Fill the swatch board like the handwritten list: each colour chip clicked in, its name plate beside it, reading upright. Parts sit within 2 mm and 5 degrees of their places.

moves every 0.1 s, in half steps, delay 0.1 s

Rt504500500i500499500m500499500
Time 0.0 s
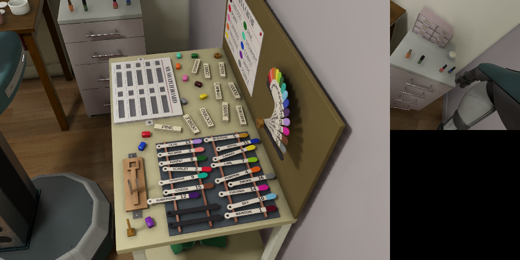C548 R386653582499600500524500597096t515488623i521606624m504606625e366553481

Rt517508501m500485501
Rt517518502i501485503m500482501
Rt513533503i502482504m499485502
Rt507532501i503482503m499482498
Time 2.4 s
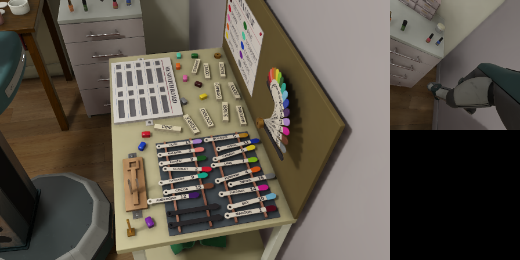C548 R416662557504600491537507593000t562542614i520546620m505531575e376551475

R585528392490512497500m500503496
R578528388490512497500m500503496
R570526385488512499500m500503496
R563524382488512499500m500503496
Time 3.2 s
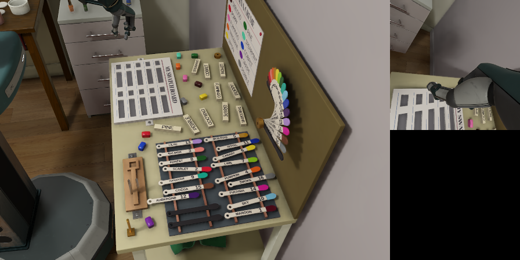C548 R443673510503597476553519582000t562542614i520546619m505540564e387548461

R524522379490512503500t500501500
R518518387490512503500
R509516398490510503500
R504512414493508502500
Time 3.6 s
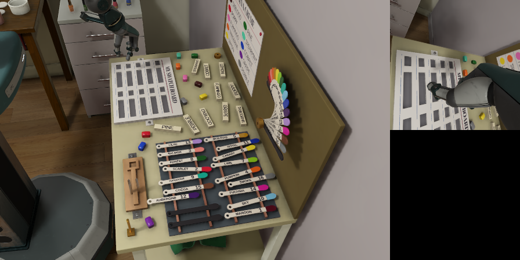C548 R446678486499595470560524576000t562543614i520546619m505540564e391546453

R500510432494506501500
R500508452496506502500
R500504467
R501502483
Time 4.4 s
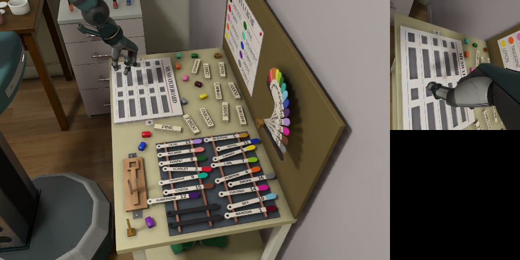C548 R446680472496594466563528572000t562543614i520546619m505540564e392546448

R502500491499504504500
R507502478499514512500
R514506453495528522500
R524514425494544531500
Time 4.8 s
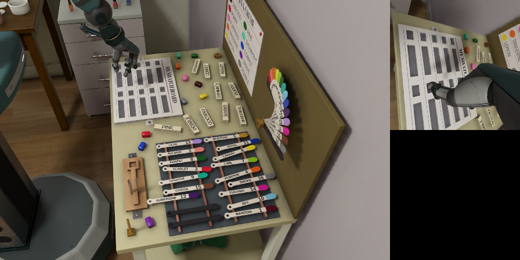C548 R447680469489593466567532567000t562543614i520546619m505540564e393546447

R527526404496554535500
R528540397496560535500
R526550393497562533500
R524556392497562526500
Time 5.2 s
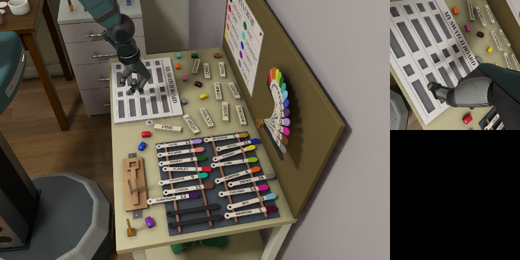C548 R450686450454585475577553537000t562543614i520546619m505540564e404552441

R522556395499560514500
R518554402501558506500
R514544422500548500500
R511532445500534497500
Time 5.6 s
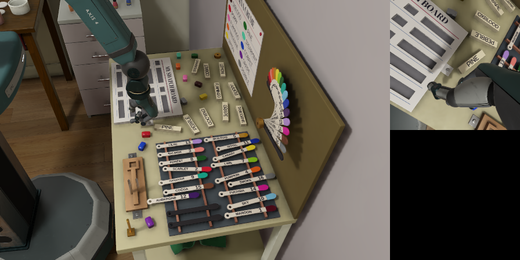C548 R454698428439579500579561499000t562543614i520546619m505540564e418563427

R508518471500520497500
hold
hold
hold
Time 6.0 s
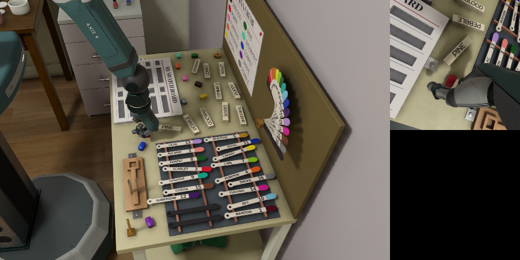C548 R455700425440580506580560492000t562543614i520546619m505540564e419565424

R500500500t500499500
R508502499500498500500
R517504498500496500500
R528506497500494500500
R535506497500494500500
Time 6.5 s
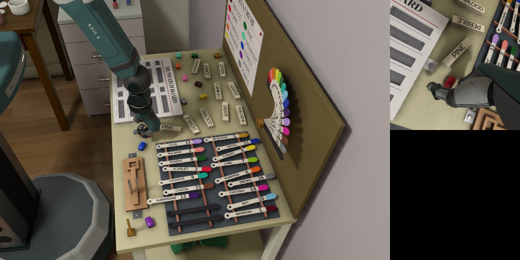C548 R458701424440580505580560494000t562542614i520546619m505540564e420567424

R532506498500494500500
R524506499500494500500
R513514500
R503524500
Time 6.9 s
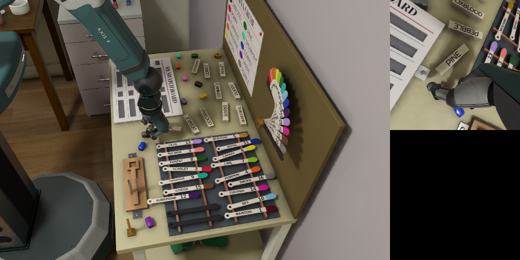C548 R464702424440580502580560497000t562542614i520546619m505540564e423571424

R500522500
R500516500
R500512500
R500512500
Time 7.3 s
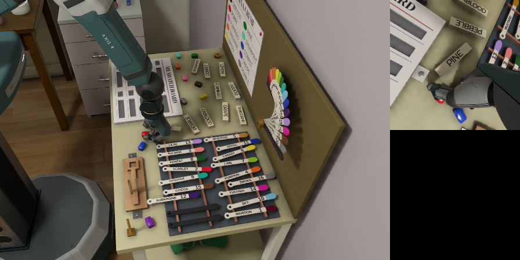C548 R464707424440580502580560497000t562542614i520546619m505540564e425573424

hold
Ri500501501
hold
Ri501503502
Ri501505502
R497494500
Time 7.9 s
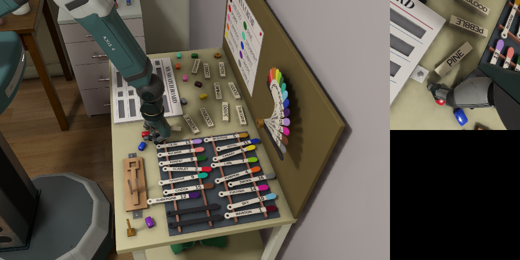C548 R464708424440580502580560497000t562542614i521543619m505540564e425574424

R497486500i500505503
R500488500i500504502
R500494500i500499500
Ri500497498
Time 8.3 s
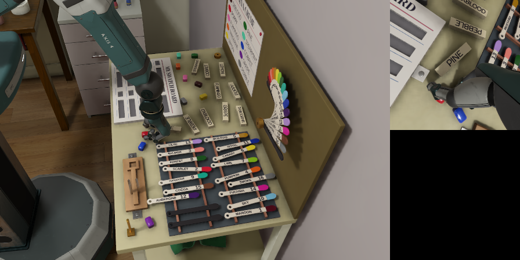C548 R464706424440580502580560497000t562542614i521549621m505540564e424572424

hold
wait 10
Rt491509500
hold
Rt492509500
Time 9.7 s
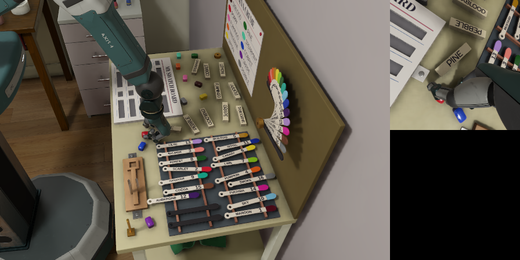C548 R464706424440580502580560497000t558546615i521546620m505540564e424572424

Rt492507500
Rt493505500
Rt493503501i500499500
Rt493503501
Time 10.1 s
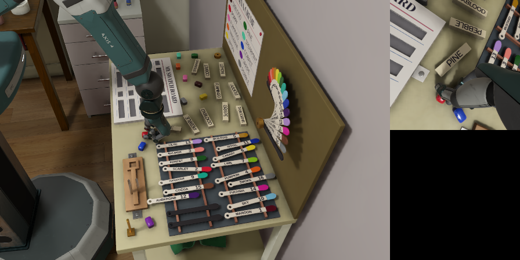C548 R464706424440580502580560497000t551552615i521546620m505540564e424572424

Rt493502501i499498500
Rt493501502
Rt494500502
Rt495499502i500499499
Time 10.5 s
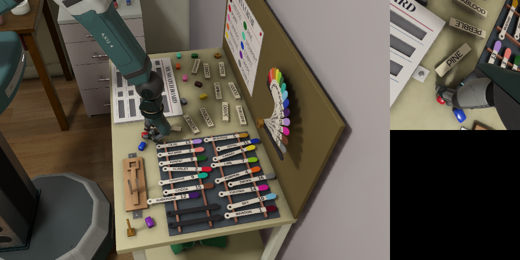C548 R464706424440580502580560497000t548551616i520544620m505540564e424572424

hold
R500500500
R498492499
R500482500
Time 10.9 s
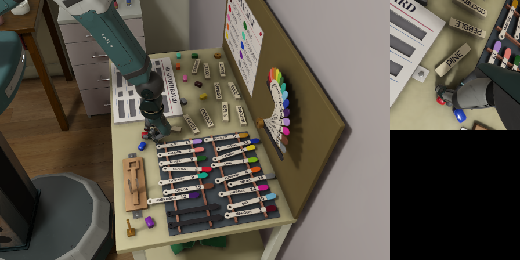C548 R464706424440580502580560497000t548551617i520543619m505540564e424572424

R498472506500506500500
R496468515500512500500
R493476535500526500500
R487490556500540500500
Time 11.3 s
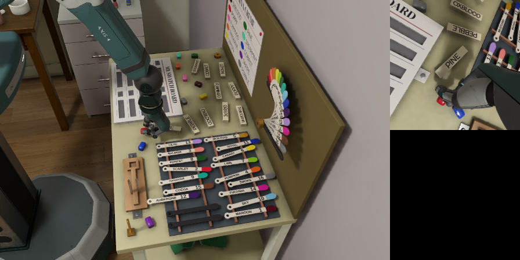C548 R464700425440580505580560494000t548551617i520543618m505540564e422568425

R482498580500556500500
R479500601500566500500
R476500614500570500500
R477500619500570500500
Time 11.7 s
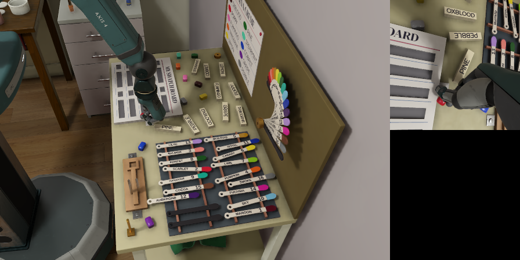C548 R460699442446580526572560465000t548551617i520543618m505540564e419565433

R479500621500572500500
R479498624500572500500
R481498625500572500500
R482500626500570500500
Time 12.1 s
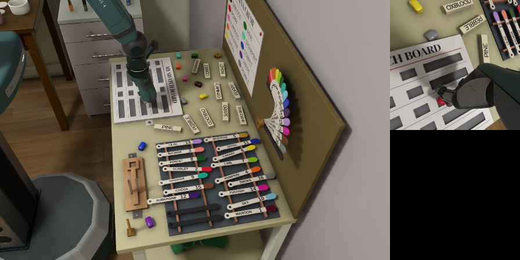C548 R456699469466580550545560434000t548551617i520543618m505540564e415563447

R483500624500564500500
R486500624500554500500
R487500617500538500500
R489500608500522500500
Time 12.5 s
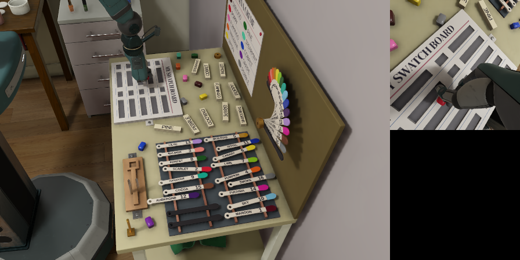C548 R454699496491580560512560421000t548551617i520543618m505540564e410565463

R492500591500510500500
R494500569
R497502543
R498506522
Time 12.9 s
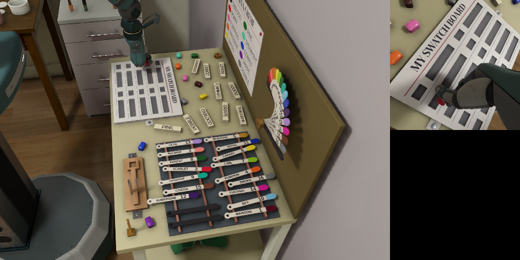C548 R452699517497580560503560420000t548551617i520543618m505540564e407570474

R501510508
R500512503
R500508500
hold
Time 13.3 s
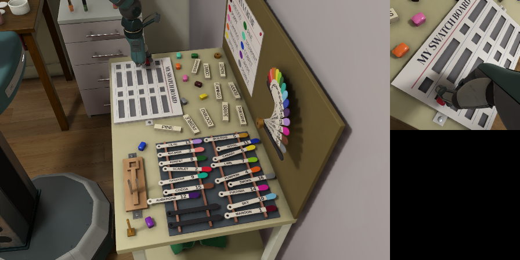C548 R452701519497580560503560420000t548551617i520543618m505540564e407572475

R500500497
hold
hold
R501504498
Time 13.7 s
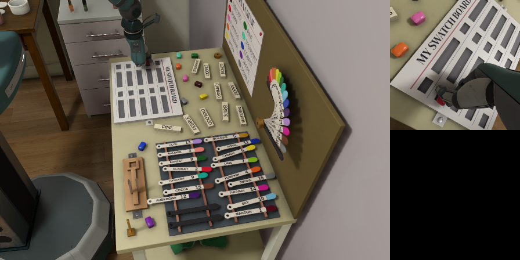C548 R452702519497580560503560420000t548551617i520543618m505540564e408572475

R501508498
R501510498
R501508498
R501506498
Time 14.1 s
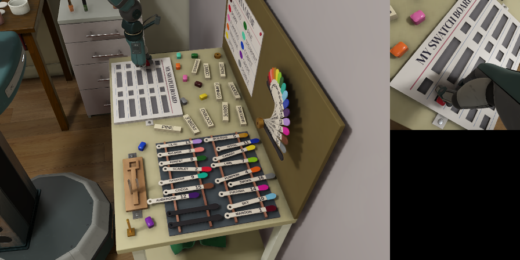C548 R452703518497580560503560420000t548550617i520542618m505540564e408573476

R500506500
R500506500
R502504501
hold
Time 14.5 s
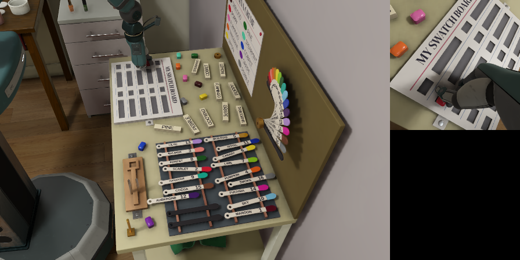C548 R452704518497580560504560420000t548550617i520541617m505540564e409574476

R502504504
R500504503
R498504499
hold
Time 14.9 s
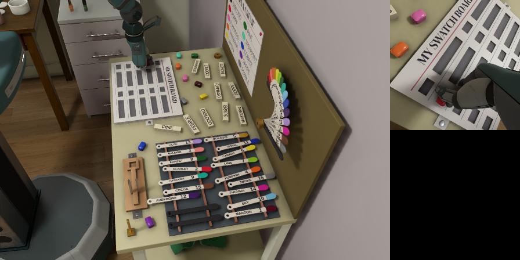C548 R453704519498580560504560420000t548550617i520541617m505540564e409574476

hold
hold
Rt505489503i501505503
hold
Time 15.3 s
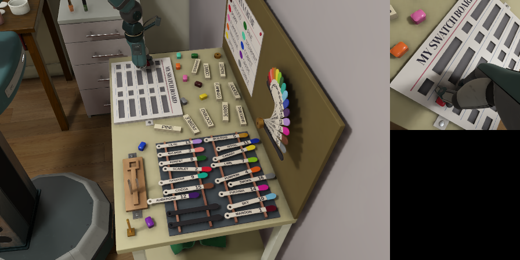C548 R452704518498580560504560420000t548549617i520541617m505540564e409574476

Rt502489504i501505503
Rt504488502i501505502
Rt506491500
Rt507492498i500504502
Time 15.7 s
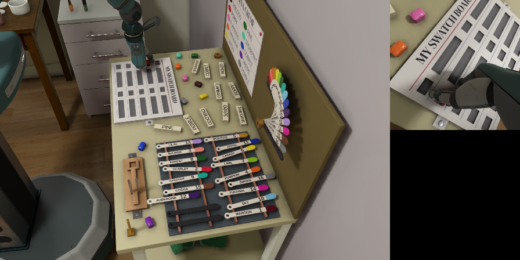C548 R452704518497580560503560420000t554535621i521543619m505540564e409574476

Rt508496497i500505502
Rt508499497i500506503
Rt508502497
Rt507502496
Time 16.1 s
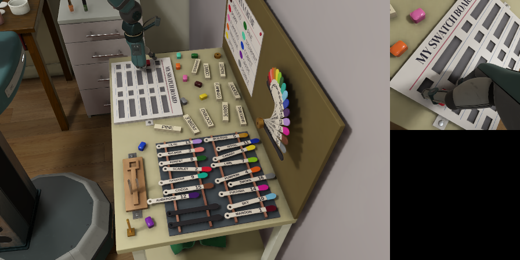C548 R452704518497580560504560420000t564530618i520544619m505540564e409574476

Rt507501496
Rt507500496
Rt505500497i501505502
R498500499
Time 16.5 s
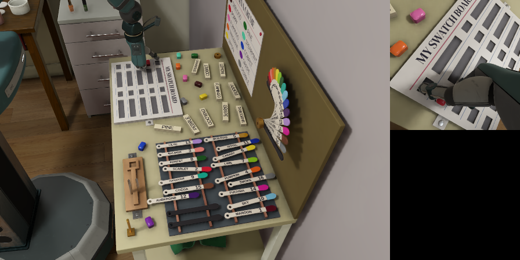C548 R452704519497580560504560420000t572531613i520545619m505540564e409574476

R496498499i502506503
R496490499
R498482499i501503502
R504478495i499498499
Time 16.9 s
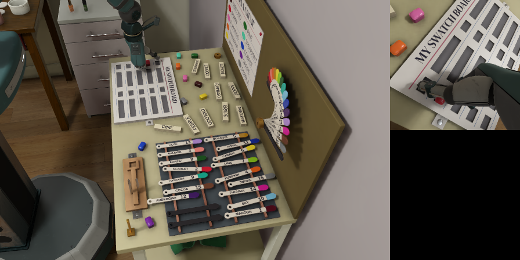C548 R451703518497580560503560420000t575531612i522550622m505540564e408572475

R511478489500502500500t498502501i498496498
R529486477500504500500t493506502i499496498
R544494463500506500500t491508503
R562498447500508500500t492508502
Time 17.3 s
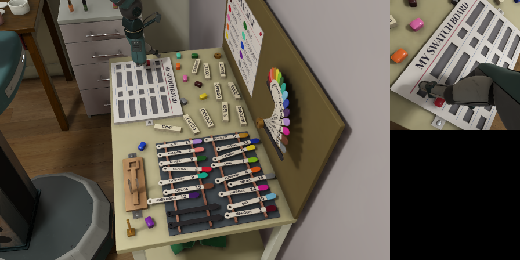C548 R456699515499580560502560420000t570535613i521546620m505540564e409571472

R576500435500508500500t495505501
R585500427500508500500t497503500
R588500424500508500500
R592500422501508498500t499501500
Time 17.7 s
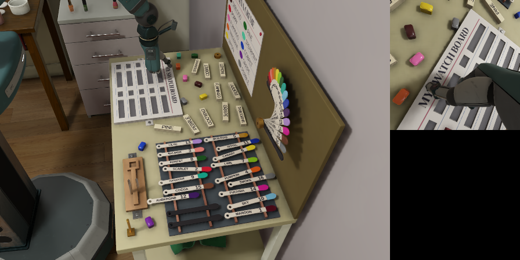C548 R472699501502580560497560420000t564542615i521546620m505540564e418574463

R592500422500508500500
R592500422500506500500
R591500424501504498500
R590500421
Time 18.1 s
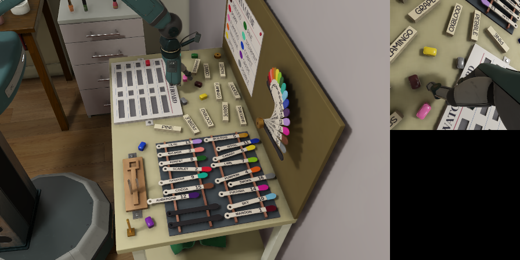C548 R491699484504580560493560420000t563542615i521546620m505540564e426582453

R590500421
R589500423
R585502427
R574500436
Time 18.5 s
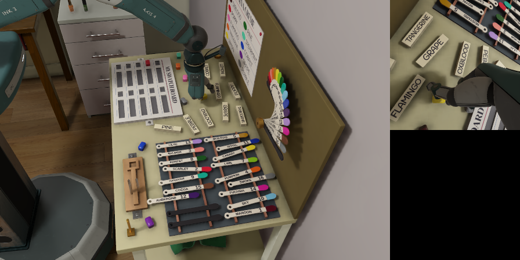C548 R510699468505580560493560420000t563542615i521546620m505540564e434594444

R559500447
R543502465
R526504480
R512502491
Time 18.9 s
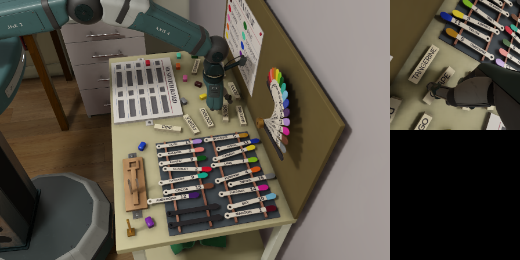C548 R522699458505580560493560420000t563542615i521546620m505540564e437605440

R502500497
hold
hold
R502506501500508500500t501497500
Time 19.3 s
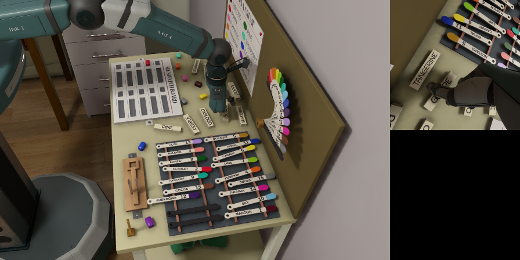C548 R522700457505580560493560420000t563542615i521546620m505540564e437605440

R502514501500514500500
R500524503
R499528502
R500524500
